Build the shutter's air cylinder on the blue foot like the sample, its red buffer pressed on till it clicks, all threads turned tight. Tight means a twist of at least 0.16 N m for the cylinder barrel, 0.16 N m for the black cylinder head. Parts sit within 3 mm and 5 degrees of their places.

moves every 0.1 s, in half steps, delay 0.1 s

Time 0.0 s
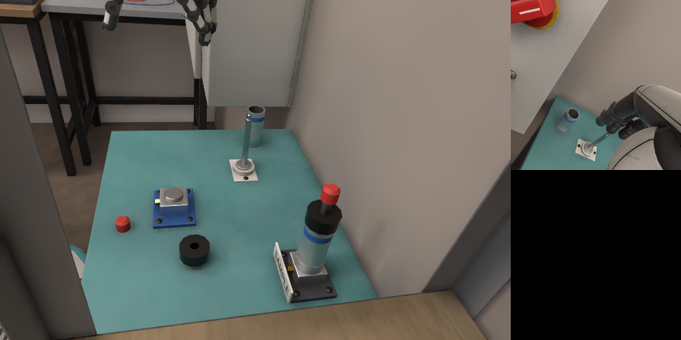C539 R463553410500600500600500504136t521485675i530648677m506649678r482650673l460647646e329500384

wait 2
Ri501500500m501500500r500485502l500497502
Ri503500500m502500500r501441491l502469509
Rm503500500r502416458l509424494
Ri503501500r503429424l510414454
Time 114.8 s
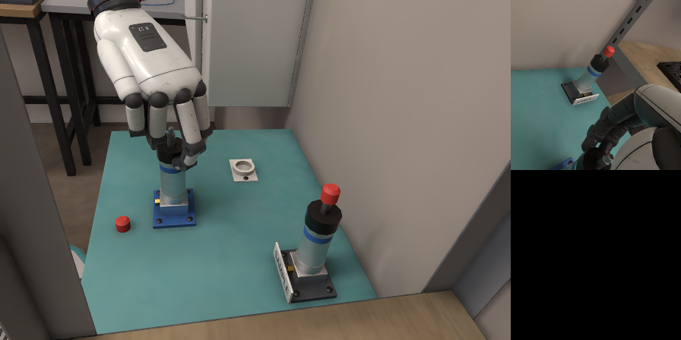C539 R478583363501600501562500421034t511539675i536591678m509598678r486561580l469559572e353499388

R493498495498602504500
R494498498500592504500
R496500500500556504500
Rt521529492i495483495m500484494
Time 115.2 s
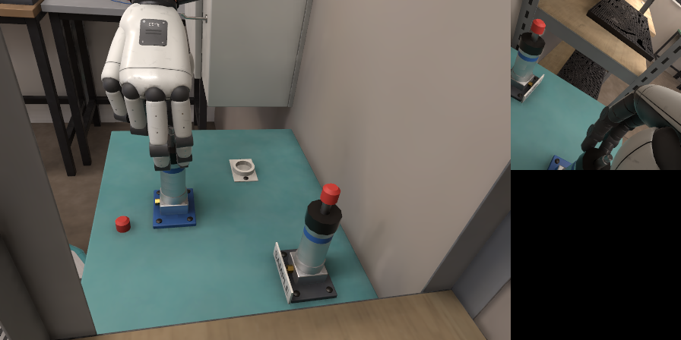C539 R478583362501600500506500400034t513538676i536593678m508595678r486561580l469559572e367501389

Rt522529491i495482494
Rt523529491
Rt514521495i496487496m499489496
Rt505506499i499496499m500497499
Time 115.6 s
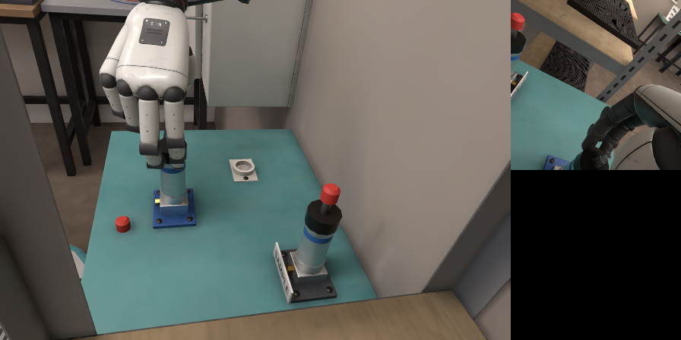C539 R477583362501600500499500400034t513539675i536593678m509595677r486561580l469559572e370502389

Rt500499500i500501500m500501500
Rt500498500i500501500m500501500
Rt501498500i500502500m500501500
R498500499t501498500i500502500m500502500
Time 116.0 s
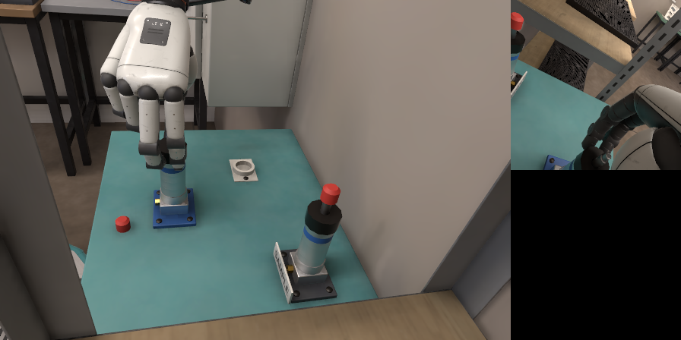C539 R478583362500600500497500400039t512536675i536596679m508597678r486561580l469559572e371502389

Rt502494501i499507500m500506500r500499502l500499502
Rt505494501i498509500m500509500l501498505
R498496499t506495501i498506500m500505500r500497509l502496506
R498488499t506498500i498501499m500501500r500498506l501498507
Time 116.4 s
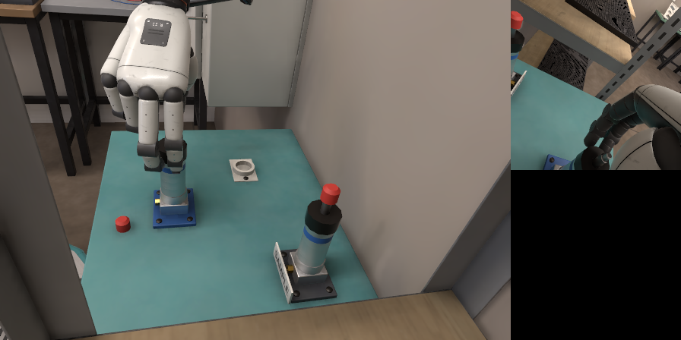C539 R478583362500600500497500400053t517530676i535605679m509605678r486559583l469557576e371502389

R498478499m500498500
R498466499t502500500r500500503l500500504
R498454499
R498438499t501500500r500500503l501500503
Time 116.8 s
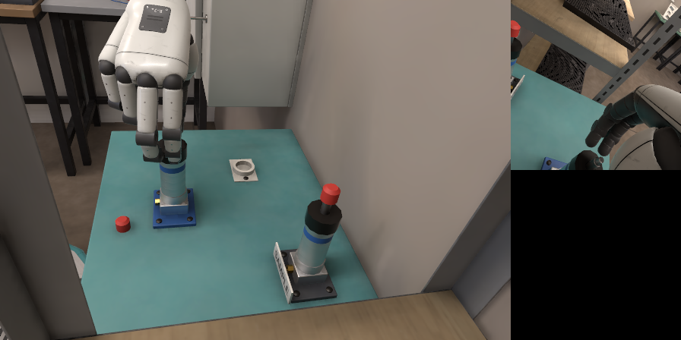C539 R478577362500600500497500400052t520530676i534603678m509603678r486558589l469556582e371502389

R494438499r500500503
R479456493499496497500r500500503
R461486483498492495500l500500501
R443518475494486489500r500500502
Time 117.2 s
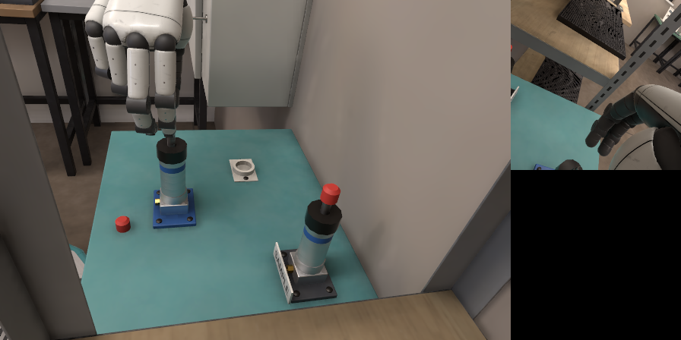C539 R474567361502600499500499400052t521530676i534603678m509603678r486557593l470556584e363500389

R433542473492480483500
R431558474490476478500
R435568474488476477500
R439578474487476479500
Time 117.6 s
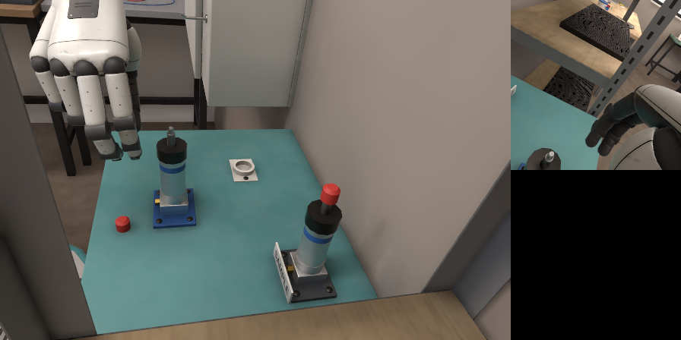C539 R462577355515599494515492401052t521530676i533603678m509603678r486557594l470556585e344498388

R454582476488480482500
R471580481491484485500
R491560490
R502534496
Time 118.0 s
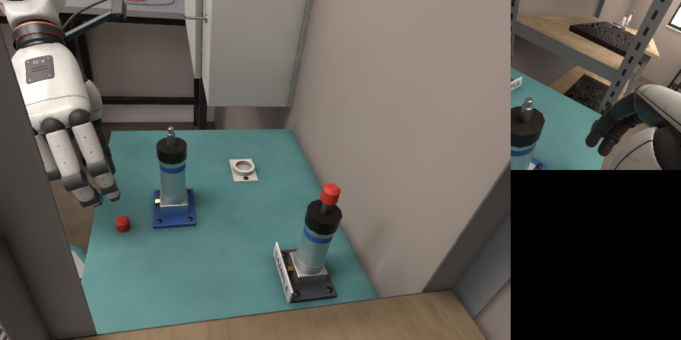C539 R454593351528596491527483405052t521530676i533603678m509603678r486557594l470556585e327501388

R504514500
hold
hold
R499500497
hold
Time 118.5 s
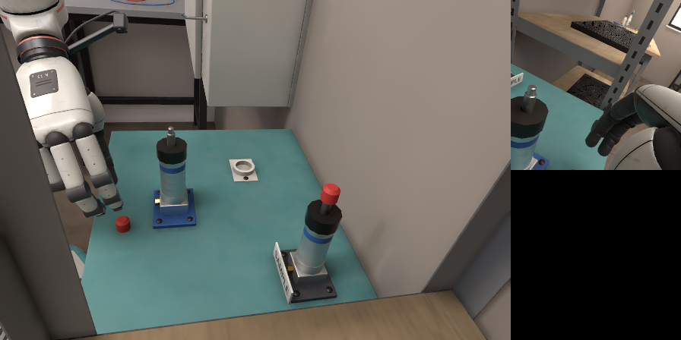C539 R455596351528595491527483405052t521530676i533603678m509603678r486557594l470556585e329500388

R505508498500500504500
R515520496503500512500
R524536491507500523500
R526546490512500533500
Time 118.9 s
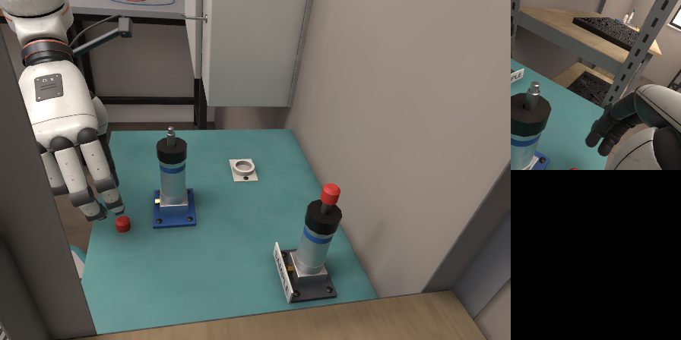C539 R456599350524597492527485405052t521530676i533603678m509603678r486557594l470556585e333499388

R523548493512500533500
R512540497507500523500
R503526499504500511500
hold
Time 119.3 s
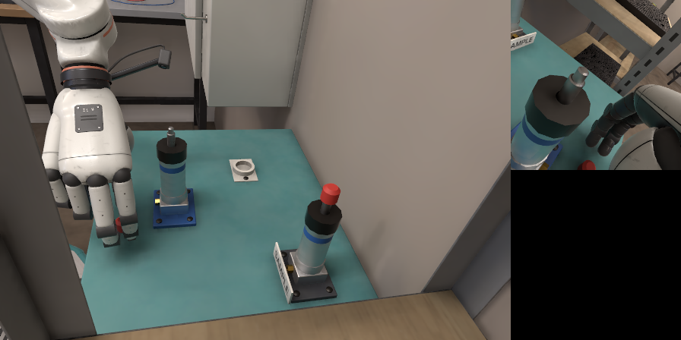C539 R460609349501600499529499404052t521530676i533603678m509603678r486557594l470556585e352499387

R498500499500500500500
hold
hold
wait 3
R499498497
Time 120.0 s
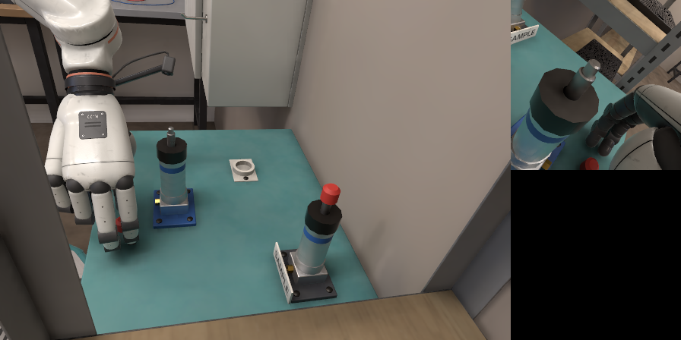C539 R460610349500600500529500404052t521530676i533603678m509603678r486557594l470556585e353499387

hold
R500498500
hold
Rt500502500i500499500m500498500
Rt500504500i500497500m500495500
Rt500504500
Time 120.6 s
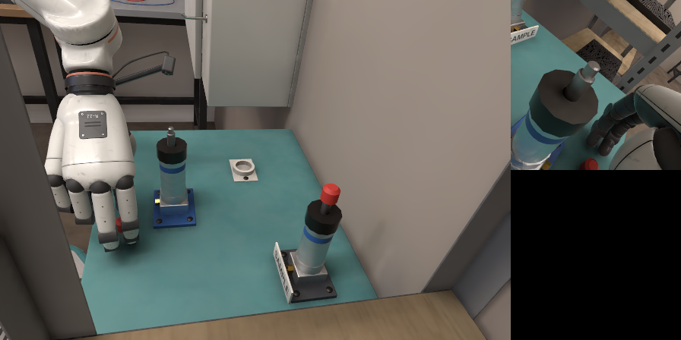C539 R460610349500600500529500404052t521530676i533603678m509603678r486557594l470556585e353499387

Rt500504500i500497500m500495500
Rt500503500i500497500m500495500
Rt500503500i500497500m500495500
Rt500503500i500497500m500495500
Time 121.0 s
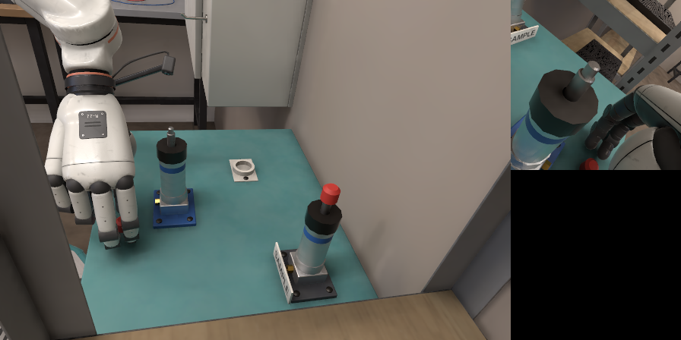C539 R460610349500600500529500404042t521535676i533599678m508596678r486557594l470556585e353499387

Rt500503500i500497500m500495500
Rt500504500i500497500m500495500
Ri500497500m500495500
Rt500504500i500497500m501495500
